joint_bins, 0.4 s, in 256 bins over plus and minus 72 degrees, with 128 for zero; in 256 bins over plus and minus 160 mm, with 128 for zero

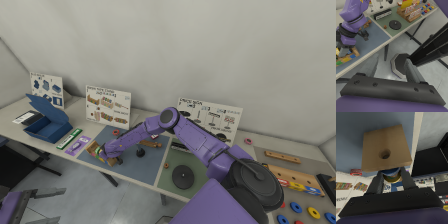R joints 88 7 55 71 39 33 -113, 648 41 873, 61 32 -72, -47 88 0, 47. L joints 149 19 -8 115 56 -76 58, 400 193 1054, -21 -74 -64, -96 26 1, 72. Torso joints 818. Base. Head -38 42. Camera 117 -51 1541, 59 -45 -67, -61 -79 0

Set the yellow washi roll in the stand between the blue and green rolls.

126 127 128 126 127 127 129 102 128 128 128 128 128 128 128 194 128 128 128 128 128 128
